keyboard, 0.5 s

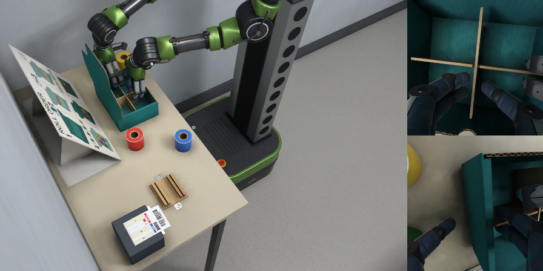R -277 1106 1020, 20 93 -30, 51 -36 -78, 53, tips 0 -36 145, 12 35 147, -12 35 147. L -198 1103 951, -14 97 -21, -57 9 82, 16, tips 0 17 146, 12 -16 147, -12 -16 147. Base. Camera 1152, 5 82 57, 100 -6 0

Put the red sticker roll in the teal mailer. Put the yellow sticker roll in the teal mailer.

R> r2 x1 L> r15 s1
